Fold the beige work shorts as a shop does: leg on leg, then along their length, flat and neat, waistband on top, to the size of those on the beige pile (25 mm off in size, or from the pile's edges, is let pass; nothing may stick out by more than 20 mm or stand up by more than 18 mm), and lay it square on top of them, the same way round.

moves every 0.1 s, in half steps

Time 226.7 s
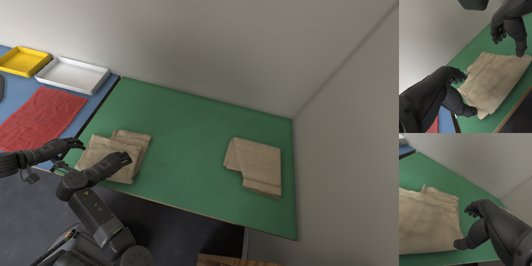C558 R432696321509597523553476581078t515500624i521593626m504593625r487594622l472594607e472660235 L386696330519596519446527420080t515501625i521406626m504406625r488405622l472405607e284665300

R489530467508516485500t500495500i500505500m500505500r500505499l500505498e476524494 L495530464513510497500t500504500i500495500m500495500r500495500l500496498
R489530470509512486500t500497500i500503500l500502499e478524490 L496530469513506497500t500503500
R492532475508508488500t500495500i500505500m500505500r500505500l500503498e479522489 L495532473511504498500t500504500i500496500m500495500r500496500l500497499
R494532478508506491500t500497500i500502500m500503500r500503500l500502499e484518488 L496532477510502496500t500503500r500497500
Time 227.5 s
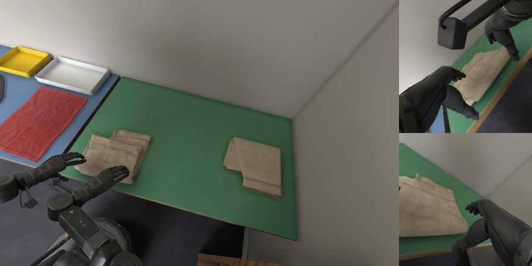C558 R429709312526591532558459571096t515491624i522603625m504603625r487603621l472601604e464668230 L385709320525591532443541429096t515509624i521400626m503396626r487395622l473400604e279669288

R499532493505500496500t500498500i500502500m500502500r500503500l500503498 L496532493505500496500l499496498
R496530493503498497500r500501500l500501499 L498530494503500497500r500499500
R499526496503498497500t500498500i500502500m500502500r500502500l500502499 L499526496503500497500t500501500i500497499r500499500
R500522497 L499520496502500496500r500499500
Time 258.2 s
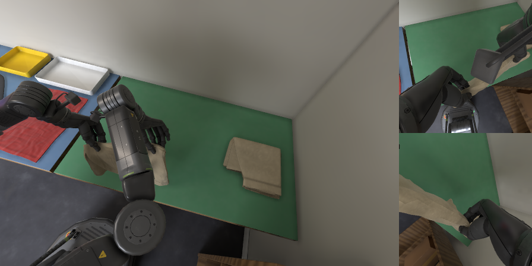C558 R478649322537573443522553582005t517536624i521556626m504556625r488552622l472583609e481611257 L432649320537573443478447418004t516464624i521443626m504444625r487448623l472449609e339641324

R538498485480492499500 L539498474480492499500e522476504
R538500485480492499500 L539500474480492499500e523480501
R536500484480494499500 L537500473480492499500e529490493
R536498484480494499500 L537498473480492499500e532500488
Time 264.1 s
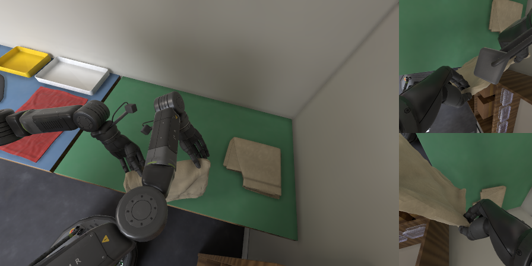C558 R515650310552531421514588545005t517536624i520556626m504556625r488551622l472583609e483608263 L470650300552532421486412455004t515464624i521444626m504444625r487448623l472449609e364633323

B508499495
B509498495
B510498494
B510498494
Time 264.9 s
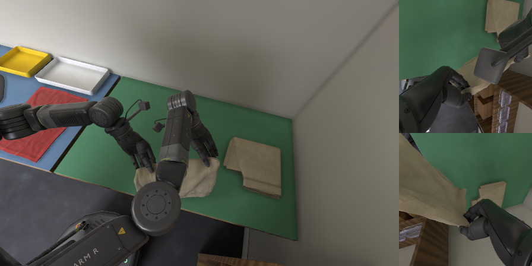C558 R523650312549531419516588544005t517536624i520556626m504556625r488551622l472583609e489608265 L477650304549532419484412456004t515464624i521444626m504444625r487448623l472449609e372633330

B513498492
B513498492
B514497492
B514497492
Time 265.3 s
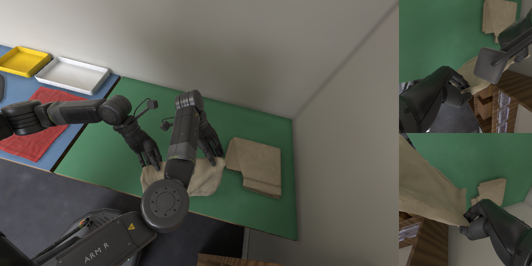C558 R528650312548531418517588544005t517536624i520556626m504556625r488551622l472583609e494608267 L482650305548532418483412456004t515464624i521444626m504444625r487448623l472449609e378633335

B515497492
B515497491
B515496491
B515496491
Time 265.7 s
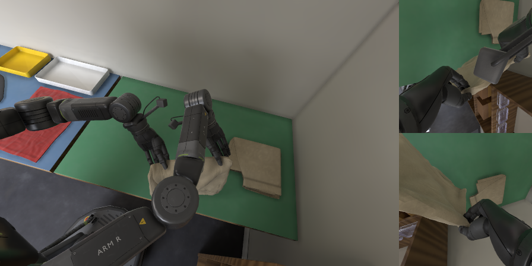C558 R535650313545531417518588543005t517536624i520556626m504556625r488551622l472583609e498608269 L488650308545532417482412457004t516464624i521444626m504444625r487448623l472449609e385633339

B516497491
B516497490
B516497490
B516496491
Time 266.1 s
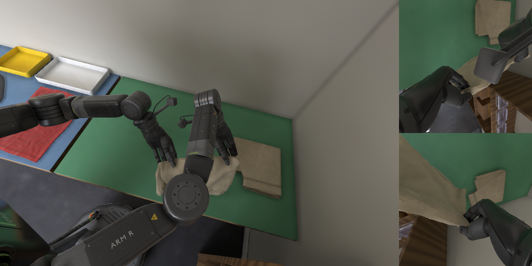C558 R540650314543531416519588543005t517536624i520556626m504556625r488551622l472583609e504608270 L494650309543532416481412457004t516464624i521444626m504444625r487448623l472449609e392633344

B517496491
B517496490
B517497489
B517497490
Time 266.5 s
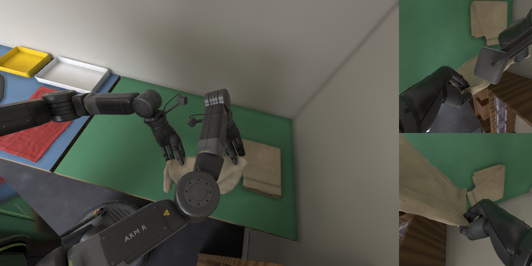C558 R548650315541532414520588542005t517536624i520556626m504556625r488551622l472583609e509608272 L502650311541532414480412458004t516464624i521444626m504444625r487448623l472449609e400633349

B518496490
B518496490
B518496489
B518496489
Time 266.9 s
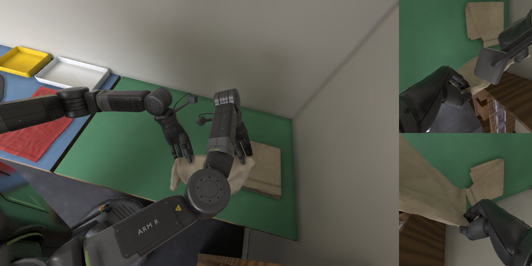C558 R554650315538531413521588542005t517536624i520556626m504556625r488551622l472583609e515608274 L508650313538532413479412458004t516464624i521444626m504444625r487448623l472449609e408633354

B518496489
B518496490
B518496490
B518496490
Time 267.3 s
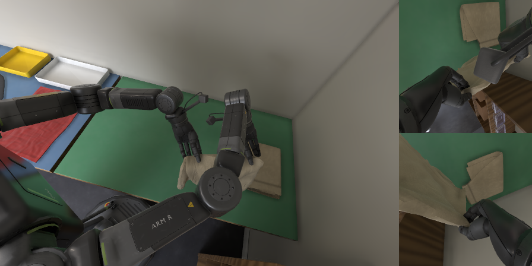C558 R563650315535531412523588541005t517536624i520556626m504556625r488551622l472583609e521608275 L516650315535532412477412459004t516464624i521444626m504444625r487448623l472449609e417633359

B518497489
B518497489
R496496499 B518496489
B518496490
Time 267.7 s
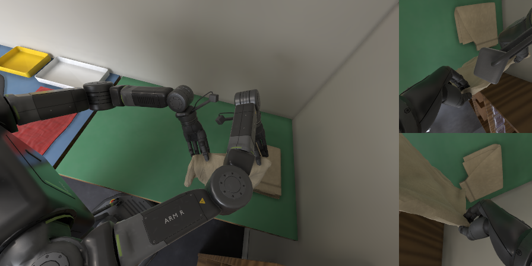C558 R569650315533531411524588540005t517536624i520556626m504556625r488551622l472583609e527608277 L522650316533532411476412460004t516464624i521444626m504444625r487448623l472449609e425633363

B517496490
B517496490
B517496489
Li499516493 B518496490
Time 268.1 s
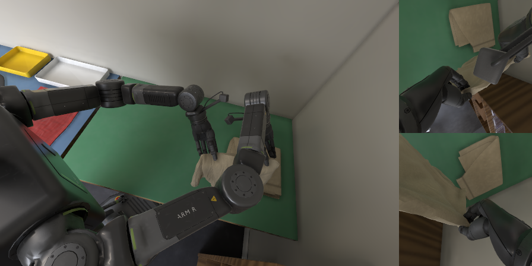C558 R577650315530532410525588539005t517536624i520556626m504556625r488551622l472583609e533608277 L530650317530532410475412460004t516464624i521444626m504445625r487448623l472449609e434633367

B518496490
B517497490
B516497490
B516497491
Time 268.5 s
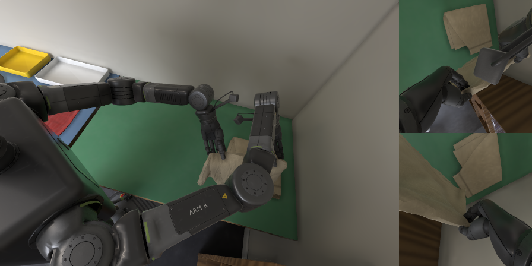C558 R584650315527531409526588538005t517536624i520556626m504556625r488551622l472583609e539608278 L538650319527532409474412461004t516464624i521444626m504445625r487448623l472449609e443633371

B516496491
B516496491
B515497491
B515497491
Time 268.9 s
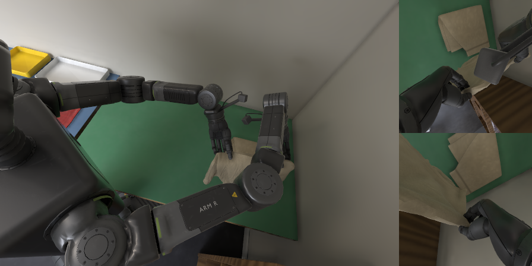C558 R590650314525532408527588538005t517536624i520556626m504556625r488551622l472583609e545608279 L544650319525532408473412462004t516464624i521444626m504445625r487448623l472449609e450633374

B515497491
B515497491
B514497492
B513497492
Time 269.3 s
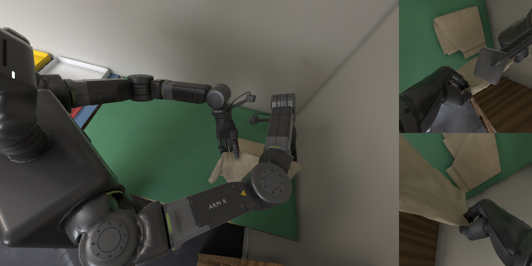C558 R596650314522531408528588537005t517536624i520556626m504556625r488551622l472583609e550608280 L550650320523532408472412463004t516464624i521444626m504445625r487448623l472449609e458633377

B512497493
B513497492
B513497493
B512498493
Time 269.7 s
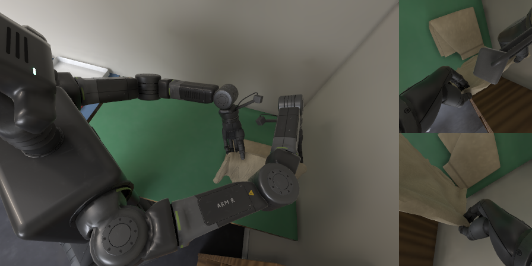C558 R601649312520532407529588537005t517536624i520556626m504556625r488551622l472583609e554608280 L555650320521532407471412463004t516464624i521444626m504445625r487448623l472449609e465633379

B511498494
B510498494
B510498494
B509498494
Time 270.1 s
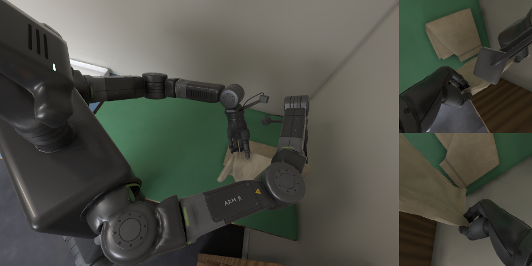C558 R605650312519531407530588536005t517536624i520556626m504556625r488551622l472583609e558608280 L559650320519532407470412464004t516464624i520444626m504445625r487448623l472449609e470633381

B509498494
B509498495
B508498496
B507498496
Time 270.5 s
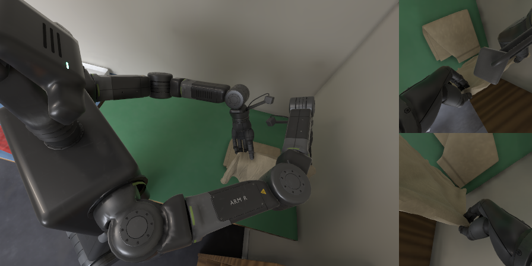C558 R609650311517532407530588536005t517536624i520556626m504556625r488551622l472583609e561608280 L563650320518532407470412464004t516464624i520444626m504445625r487448623l472449609e475633382

B507499496
B506499496
B505499497
B505499497
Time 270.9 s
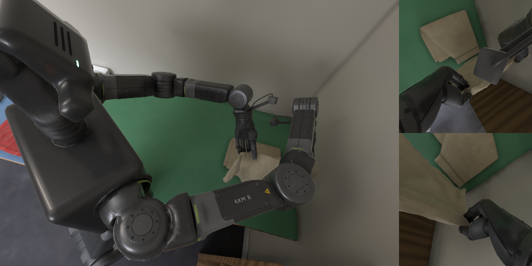C558 R612650311516531406531588535005t517536624i520556626m504556625r488551622l472583609e563608280 L566650320516532407469412465004t516464624i520444626m504445625r487448623l472449609e478633383

B505499497
B504499498
B503499498
B503500499
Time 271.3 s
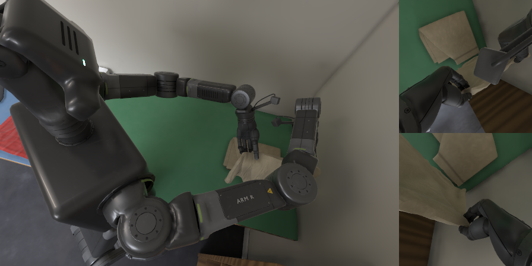C558 R613650311516531406531588535005t517536624i520556626m504556625r488551622l472583609e564608280 L568650320516532406469412465004t516464624i520444626m504445625r487448623l472449609e480633384

B502500499
hold
hold
hold
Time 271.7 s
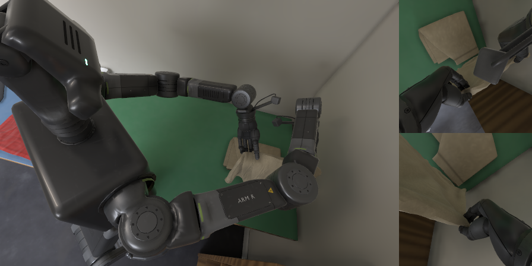C558 R614650311516531406531588535005t517536624i520556626m504556625r488551622l472583609e565608280 L568650320516532406469412465004t516464624i520444626m504445625r487448623l472449609e480633384

hold
hold
hold
hold
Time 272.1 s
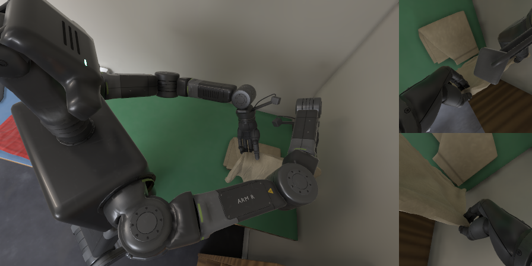C558 R614650311516531406531588535005t517536624i520556626m504556625r488551622l472583609e565608280 L568650320516532406469412465004t516464624i520444626m504445625r487448623l472449609e480633384

hold
hold
R496500500 L496502500
R495506502 L495506502e498496505
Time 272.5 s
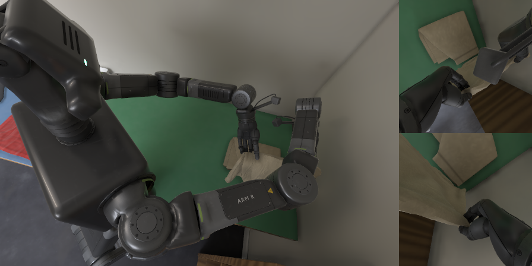C558 R614650311516531406531588535005t517536624i520556626m504556625r488551622l472583609e565608280 L568650320516532406469412465004t516464624i520444626m504445625r487448623l472449609e480633384

R494510504 L494510504e498492510
R494512504 L493512506e495492511
R494516504 L495516507
R493518506 L494516508
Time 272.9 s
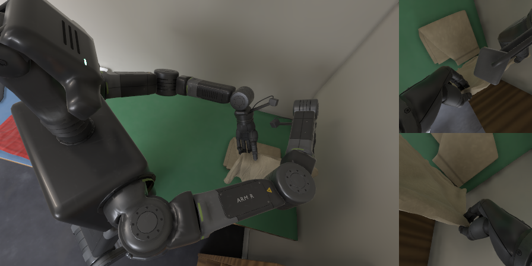C558 R613653311516531406531588535005t517536624i520556626m504556625r488551622l472583609e564610281 L568653321516532406469412465004t516464624i520444626m504445625r487448623l472449609e479632386

R493520506 L494520508
R494518508 L494520508
R496520509 L496522509
R497522512 L497522512
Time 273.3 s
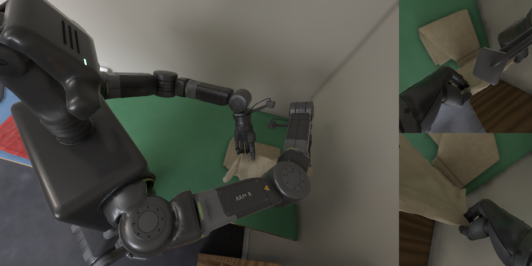C558 R613658313515531406531588535005t517536624i520556626m504556625r488551622l472583609e564612283 L567658323516532406469412465004t516464624i520444626m504445625r487448623l472449609e478634386

R500522511503500499500 L498522514501500498500
R499520513 L498520514503500499500
R501520513505500498500 L500520515505500498500
R500518515505500498500 L500518515505500498500
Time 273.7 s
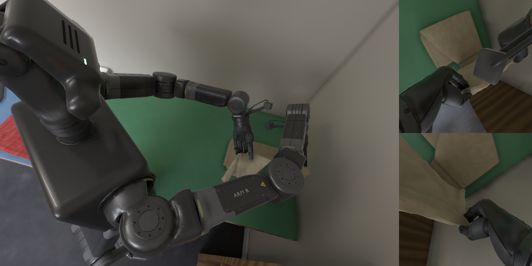C558 R613663316516533407532588536005t517536624i520556626m504556625r488551622l472583609e562615286 L568663326516533407468413463004t516464624i520444626m504445625r487448623l472449609e477636387

R500518515505500498500 L500518515505500498500
R499516517507498499500 L500516515507500499500
R500512515508498497500 L499514517507500499500
R500510515508500497500 L500512515507500499500
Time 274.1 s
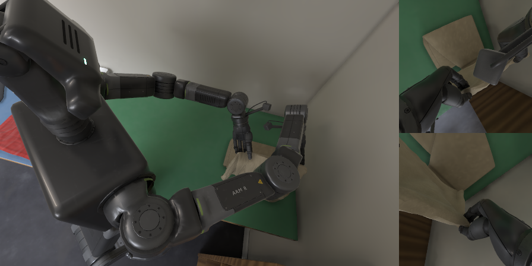C558 R614667319516537409532585541005t517536624i520556626m504556625r488551622l472583609e561616288 L568667329516537409467415459004t516464624i520444626m504445625r487448623l472449609e477637387

R501510513507500499500 L500512515507500499500
R499508513505500498500 L501508513505500498500
R500506511505500498500 L500506511505500498500
R499504508 L499504508
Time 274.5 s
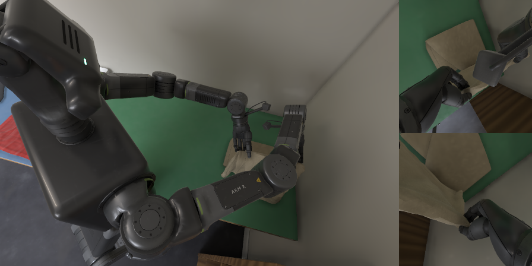C558 R615669322517541410533583544005t517536624i520556626m504556625r488551622l472583609e560617290 L569670332516541410466417456004t516464624i520444626m504445625r487448623l472449609e476637387

R498500504503500499500 L498500505503500499500
hold
hold
hold
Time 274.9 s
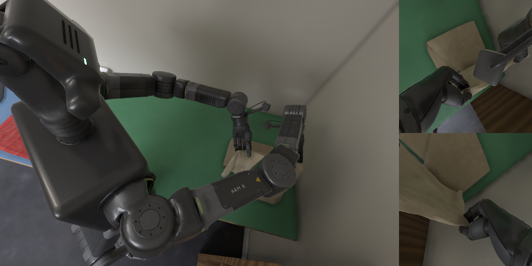C558 R615670323517542411534583545005t517536624i520556626m504556625r488551622l472583609e560617290 L569670332517542411466417455004t516464624i520444626m504445625r487448623l472449609e476636387

hold
hold
R494496499
hold
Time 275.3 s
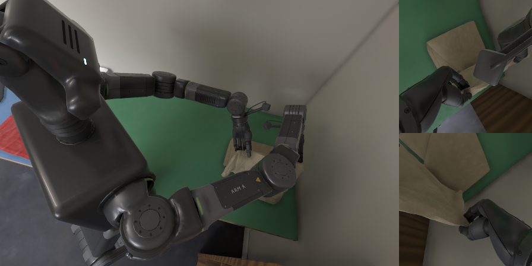C558 R615670323517542411534582545005t516536624i520556626m504556625r488551622l472583609e560617290 L569670332517542411466417455004t516464624i520444626m504445625r487448623l472449609e476636387

R494496499
hold
hold
hold
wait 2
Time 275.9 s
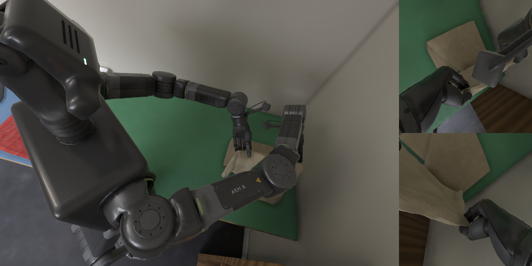C558 R614670323517542411534582545005t516536624i520556626m504556625r488551622l472583609e560617290 L569670332517542411466417455004t516464624i520444626m504445625r487448623l472449609e476636387

R498500504 L497502503
R499504506 L498506505
R499510508503500499500 L498510510503500499500
R500512511 L500512511
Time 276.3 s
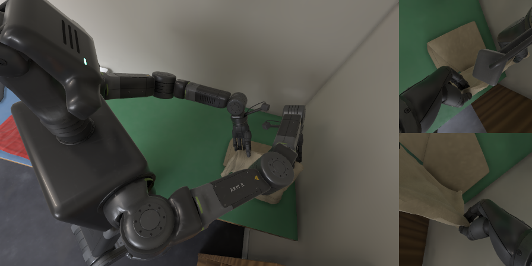C558 R615672324517543411534582546005t516536624i520556626m504556625r488551622l472583609e559618292 L570672334517543411466418454004t516464624i520444626m504445625r487448623l472449609e476637387

R501514512504500500500 L501516513504500500500
R501516513505500498500 L500518515507500499500
R502518516508500497500 L501518518507500499500
R500518520510500498500 L500518520510500498500
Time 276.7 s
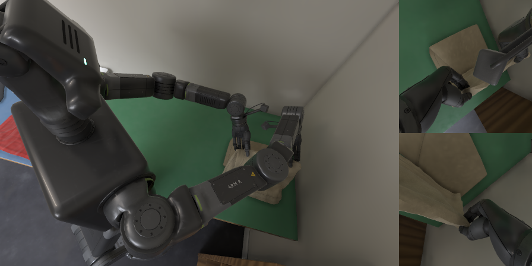C558 R616676327517547413535580550005t516536624i520556626m504556625r488551622l472583609e557619295 L570676337517547413465420451004t516464624i520444626m504445625r487449623l472449609e476637387

R501518522512500499500 L501520522512500497500
R501520522512500497500 L502520525515498496500
R503520523516500494500 L504522526515498496500
R502520525518500495500 L502520525517500496500
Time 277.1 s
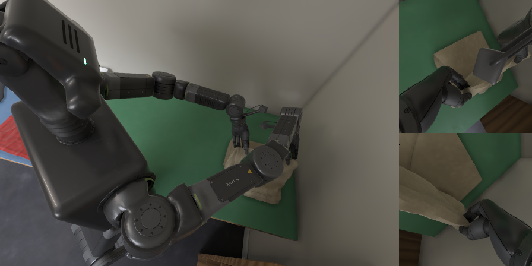C558 R617681332518554418537573557005t516536624i520556626m504556625r488551622l472583609e555621298 L572681342519555418464427443004t516464624i520444626m504445625r487449623l472449609e476637387

R503518523519500495500 L502518525517500496500e503490503
R501518522519500495500 L503516523517500496500
R502516520518500495500 L503516523517500496500
R500514520515500496500 L500516520517500496500
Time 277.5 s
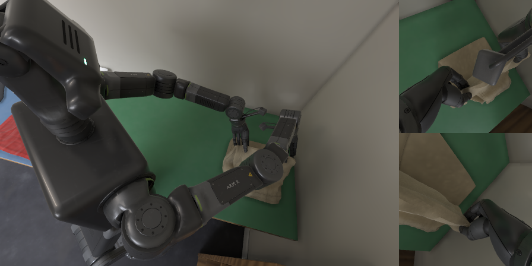C558 R618686337520564426539565566005t516536624i520556626m504556625r488551622l472583609e556623296 L573686347520564426462435434004t516463624i520444626m504444625r487449623l472449609e476636388

R501512518515500496500 L500514520515500496500
R501512518515500496500 L501512518515500496500
R500512515514500497500 L501510518515500496500
R499510513512500497500 L501510513512500497500
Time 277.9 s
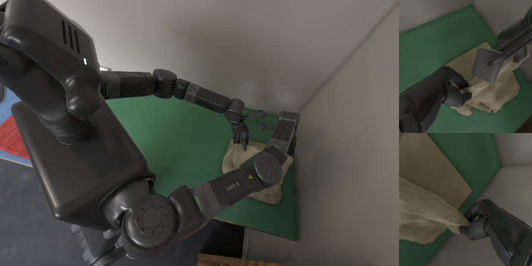C558 R619689341521570432540558571005t516536624i520557626m504556625r488551622l472583609e556625295 L574689351521570432460442429004t516463624i520443626m504444625r487449623l472449609e476636388

R500506511512500497500 L499508513510500498500
R500504511510500498500 L498506510510500498500
R499502508507498499500 L499504508510500498500
R498502505505500498500 L499502506507500499500
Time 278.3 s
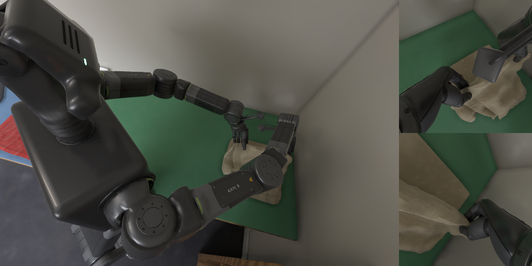C558 R620691343522574437541552575005t516536624i520557626m504556625r488551622l472583609e556626294 L574691353523574437459448425004t516463624i520443626m504444625r487449623l472449609e477636388

R497500503505500498500 L498500504
hold
L496496500501500498500
hold
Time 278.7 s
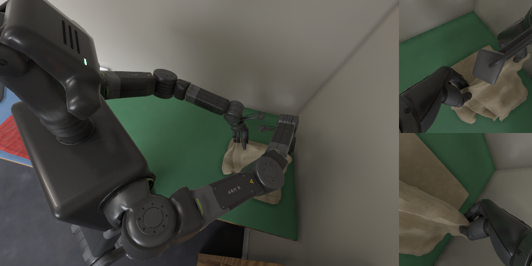C558 R620691344523575438541550576005t516536624i520557626m504556625r488551622l472583609e557626292 L574691353523575438459450424004t516463624i520443626m504444625r487449623l472449609e477636388

hold
L497498501
hold
R497498501503500499500 L498500504503500499500
R498500504505500498500 L498500505505500498500
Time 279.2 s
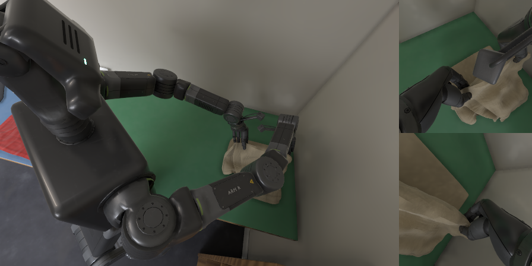C558 R620691344523576439541549577005t516536624i520557626m504556625r488551622l472583609e557626292 L574692354523576439459451423004t516463624i520443626m504444625r487449623l472449609e477636388

R499500506507500499500 L499502508507500499500
R499500508508500497500 L499502508510500498500
R498502510510500498500 L500504511510500498500
R500504511512500497500 L500504511510500498500
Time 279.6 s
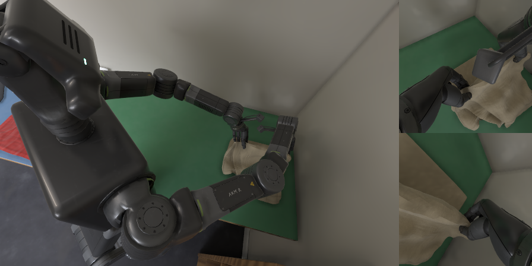C558 R620693346524579444542544580005t516536624i520557626m504556625r488551622l472583609e558627291 L575693356524579444458456420004t516463624i520443626m504444625r487449623l472449609e477635388

R501506512512500497500 L501506513512498497500
R501508513512500497500 L501506513512500497500
R500508515512500497500 L500508515514500497500
R499508517515500496500 L500510520515500496500
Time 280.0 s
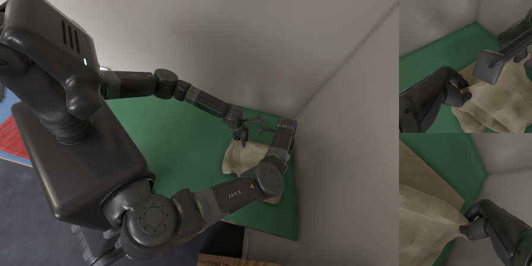C558 R621695350526583451543536583005t516536624i520557626m504556625r488551622l472583609e558629289 L576695359526584451458465417004t516463624i520443626m504444625r487449623l472449609e477635387

R499510517515500496500e501504498 L501512518515500496500
R501512518515500496500 L500514520515500496500
R503512519515500496500 L501512518515500496500
R500514520517500496500 L502514520515500496500
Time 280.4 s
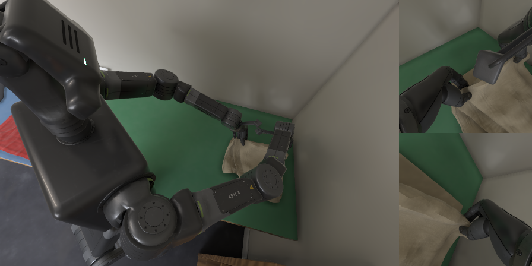C558 R622698353528587459543527586005t516536624i520557626m504556625r488551622l472583609e557630288 L576698363528587459457474414004t516463624i520443626m504444625r487449623l472449609e477636386

R500514520517500496500 L502514520515500496500
R501514518515500496500 L502516520514498497500
R501514518512500497500 L501516518514498497500
R500514520512500497500 L501516518514500497500e506500492
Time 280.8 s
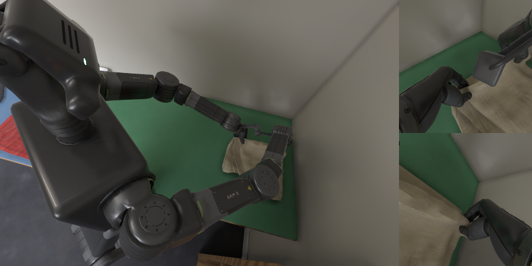C558 R623702357530590468544517588005t516536624i520557626m504556625r488551622l472583609e556633289 L578702367530590469457483411004t516463624i520443626m504444625r487449623l472449609e478637385

R500514520514500497500 L500516520512500497500e505500493
R501514518512500497500 L500514520512500497500e504506491
R502512516511500496500t501513495 L501514518511500496500e501512487
R500514515511500496500t501516494i500490496m501496498 L500514515510500498500e499516487
